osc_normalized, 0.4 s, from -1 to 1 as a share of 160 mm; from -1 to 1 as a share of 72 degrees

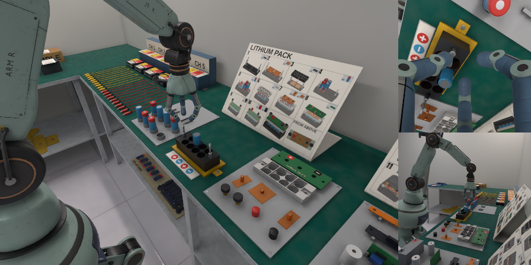R 421 70 109, -1 0 -100, 100 -2 -1, 35, tips 0 -26 147, 22 13 147, -22 13 147. Base. Camera 73 -491 490, 48 67 -57, 79 -62 -5

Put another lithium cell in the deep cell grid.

[0.019, 0.486, -0.045, -0.003, -0.003, 0.000, 0.50, 0.000, 0.000, 0.000, 0.000, 0.000, 0.000, 0.000, 0.000, 0.000, 0.000, 0.000, 0.000]
